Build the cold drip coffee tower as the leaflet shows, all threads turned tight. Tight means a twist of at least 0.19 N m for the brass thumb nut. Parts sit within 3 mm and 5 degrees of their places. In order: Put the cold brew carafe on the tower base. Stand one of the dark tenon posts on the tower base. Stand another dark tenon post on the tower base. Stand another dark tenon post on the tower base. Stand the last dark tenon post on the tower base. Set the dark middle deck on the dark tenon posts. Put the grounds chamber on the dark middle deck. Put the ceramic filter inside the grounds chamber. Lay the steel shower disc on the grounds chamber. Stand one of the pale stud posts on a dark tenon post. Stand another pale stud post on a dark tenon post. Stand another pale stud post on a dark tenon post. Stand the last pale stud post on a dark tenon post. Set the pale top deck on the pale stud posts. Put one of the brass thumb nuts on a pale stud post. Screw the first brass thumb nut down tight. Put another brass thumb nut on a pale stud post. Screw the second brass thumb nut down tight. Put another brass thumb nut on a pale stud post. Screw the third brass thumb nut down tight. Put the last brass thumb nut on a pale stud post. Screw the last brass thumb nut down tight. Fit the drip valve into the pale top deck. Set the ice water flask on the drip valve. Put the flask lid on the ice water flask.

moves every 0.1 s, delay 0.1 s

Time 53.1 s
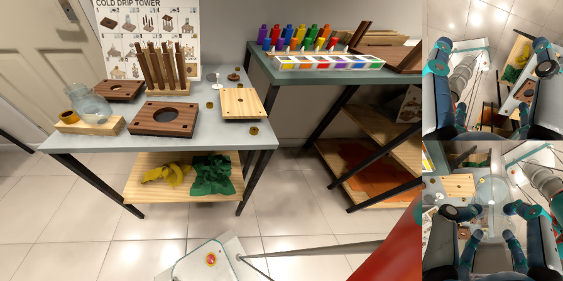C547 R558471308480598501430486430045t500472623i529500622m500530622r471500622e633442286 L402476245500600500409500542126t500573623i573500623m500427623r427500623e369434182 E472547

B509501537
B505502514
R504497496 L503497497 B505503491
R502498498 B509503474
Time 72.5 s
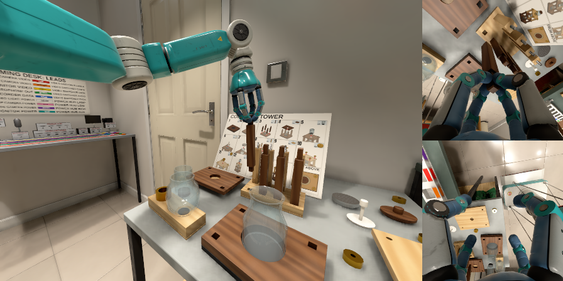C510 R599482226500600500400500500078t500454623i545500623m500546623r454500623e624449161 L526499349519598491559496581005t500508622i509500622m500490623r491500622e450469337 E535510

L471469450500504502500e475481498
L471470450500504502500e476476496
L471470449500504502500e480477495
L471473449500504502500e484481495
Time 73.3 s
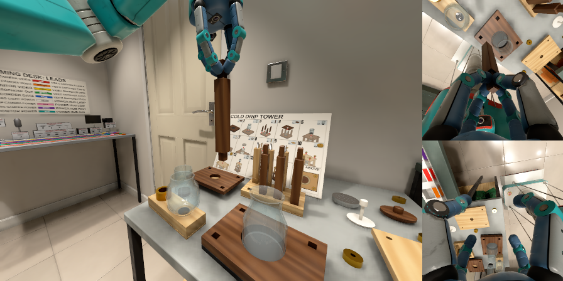C510 R599482226500600500400500500078t500454623i545500623m500546623r454500623e624449161 L503481309514599492567496574005t500508622i509500622m500490623r491500622e432455335 E535510

L499555498
L500548499
L500537499500500499500
L500528499
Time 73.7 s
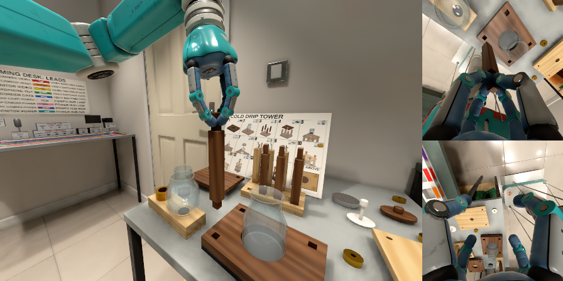C510 R599482226500600500400500500078t500454623i545500623m500546623r454500623e624449161 L501503306513599491568498574005t500508622i509500622m500490623r491500622e430466337 E535510

L500518499
L500510500
hold
L499500499
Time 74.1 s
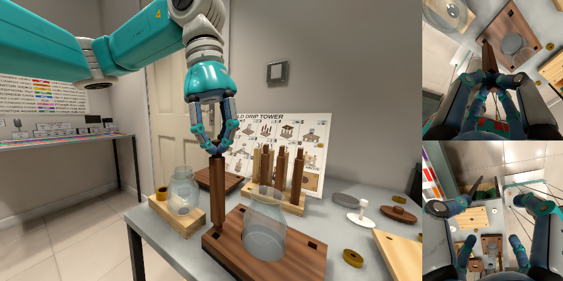C510 R599482226500600500400500500078t500454623i545500623m500546623r454500623e624449161 L502513306513599492568497574005t500508622i509500622m500490623r491500622e429471337 E535510

hold
hold
hold
L499501501
L499503502499500501500
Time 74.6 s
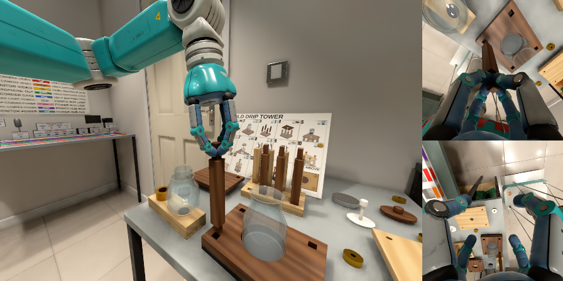C510 R599482226500600500400500500078t500454623i545500623m500546623r454500623e624449161 L501513306513599492568497574005t500508622i509500622m500490623r491500622e429471337 E535510

L499503502
L499503502499499501500
hold
hold
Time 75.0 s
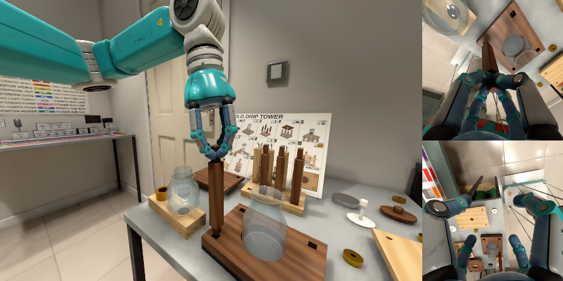C510 R599482226500600500400500500078t500454623i545500623m500546623r454500623e624449161 L501515307512599490567499574005t500508622i509500622m500490623r491500622e428472337 E535510

hold
Lt500472476i462500461m500539458
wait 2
L499501499
L499503499500499500500
L500504499
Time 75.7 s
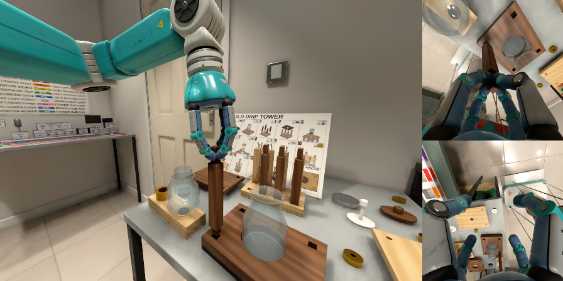C510 R599482226500600500400500500078t500454623i545500623m500546623r454500623e624449161 L501515307512599490567499574005t500508622i509500622m500490622r491500622e428472337 E535510

L500505500
L500506499
L499507499
L500506499
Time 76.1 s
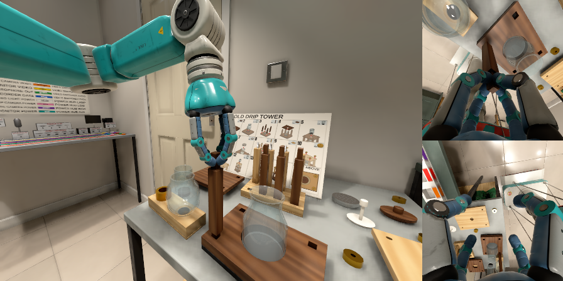C510 R599482226500600500400500500078t500454623i545500623m500546623r454500623e624449161 L501518307512599490566499575005t500508622i509500622m500490622r491500622e428474337 E535510

L500505499
hold
hold
hold
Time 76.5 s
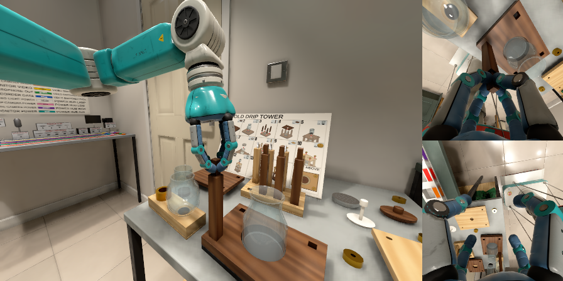C510 R599482226500600500400500500078t500454623i545500623m500546623r454500623e624449161 L501520307512599490566499575005t500508622i509500622m500490622r491500622e428475337 E535510

Lt500478483i468500473m500533470r533500471
Lt500492495i487500493m500514492r513500492
Lt500501500i501500500m500499500r499500500
Lt500502500i502500500m500498500r498500500
L499500500t500503500i503500500m500497500r498500500
Lt500503500i503500500m500497500r497500500
Lt500508500i507500500m500493500r493500500
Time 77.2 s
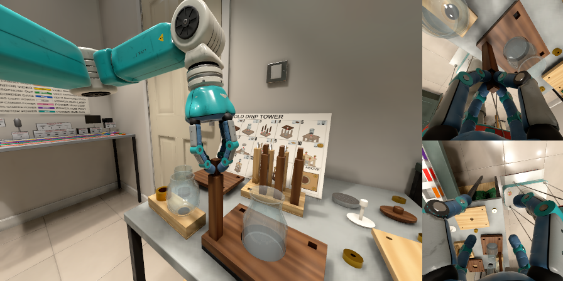C510 R599482226500600500400500500078t500454623i545500623m500546623r454500623e624449161 L501520307512599490566499575011t500512622i512500623m500487623r488500623e428475337 E535510

Lt500506500
hold
Lm500498500
L500497500
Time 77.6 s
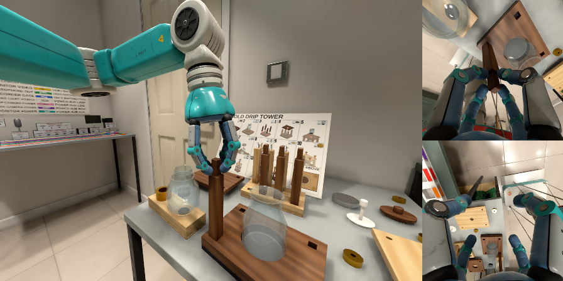C510 R599482226500600500400500500078t500454623i545500623m500546623r454500623e624449161 L501521307512599490566499575023t500518622i518500623m500482623r482500623e428475337 E535510

L499489501t500501501
L500481503
L507477512499500500500
L516477523498499500500
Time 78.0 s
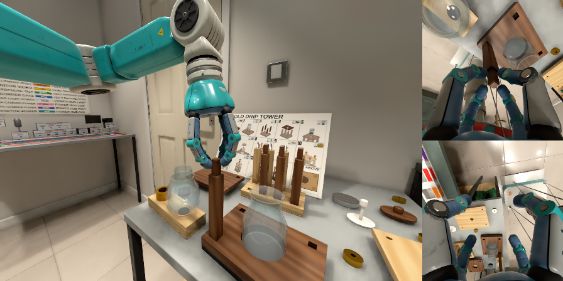C510 R599482226500600500400500500078t500454623i545500623m500546623r454500623e624449161 L501517308512599490566499575025t500519623i519500623m500481623r481500623e428473337 E535510

L526479533498498500500
L532481539498498501500
L535482542498497501500
L536483543498497500500
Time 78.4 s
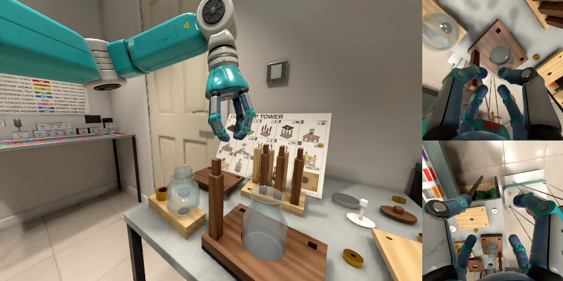C510 R599482226500600500400500500078t500454623i545500623m500546623r454500623e624449161 L511508321512598487565502576025t500519623i519500623m500481623r481500623e436471338 E535510

L536482544498497500500
L536483544498497500500
L535489540499497500500
L532498534499498500500
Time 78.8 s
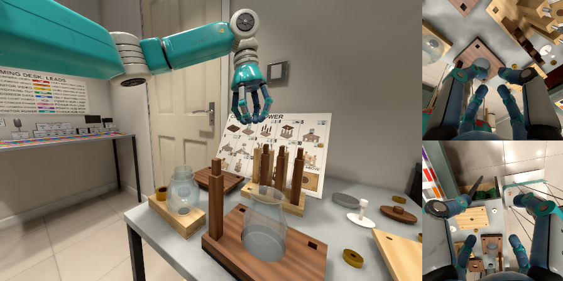C510 R599482226500600500400500500078t500454623i545500623m500546623r454500623e624449161 L527501340512598483561506579025t500519623i519500623m500481623r481500623e452468337 E535510

L523511520
L513523506
L505523498
L502516497
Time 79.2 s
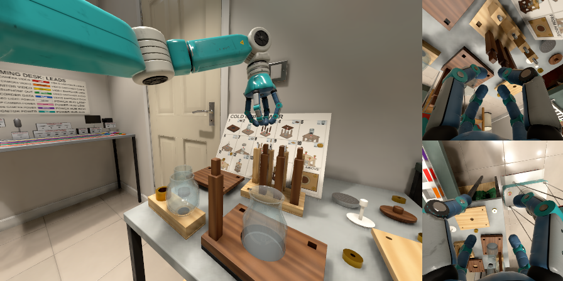C510 R599482226500600500400500500078t500454623i545500623m500546623r454500623e623449161 L537505349512598482560507580025t500519623i519500623m500481623r481500623e465469334 E535510

L501508498
hold
L499499499
hold
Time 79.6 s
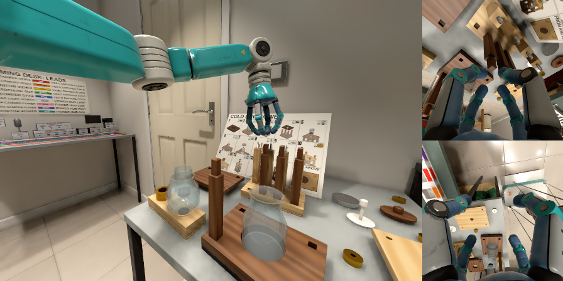C510 R599482226500600500400500500078t500454623i545500623m500546623r454500623e624449161 L538510349512598483560507580025t500519623i519500623m500481623r481500623e465472334 E535510

hold
hold
L500506499500499500500
L501514499
L501520498
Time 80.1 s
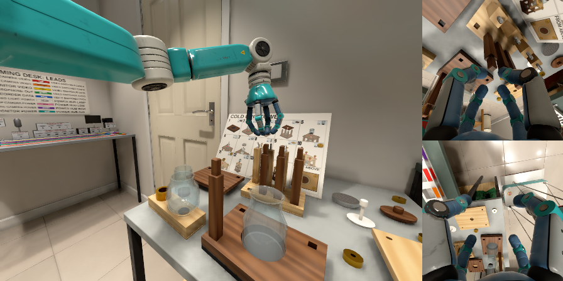C510 R599482226500600500400500500078t500454623i545500623m500546623r454500623e624449161 L538511349512598483559507580025t500519623i519500623m500481623r481500623e465472334 E535510

L502522497
L502518497
L501512497
L500506498
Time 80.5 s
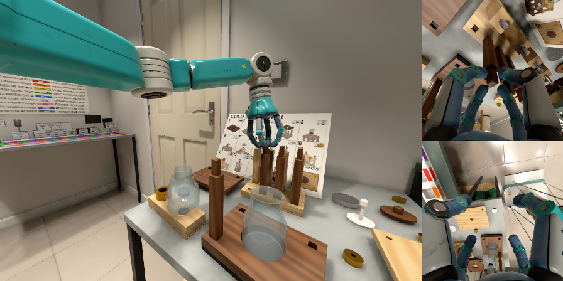C510 R599482226500600500400500500078t500454623i545500623m500546623r454500623e624449161 L539520348512598483559507580025t500519623i519500623m500481623r481500623e465477334 E535510

hold
hold
Lt500495500i497500500m500504500r504500500
Li496500500m500505500r505500500
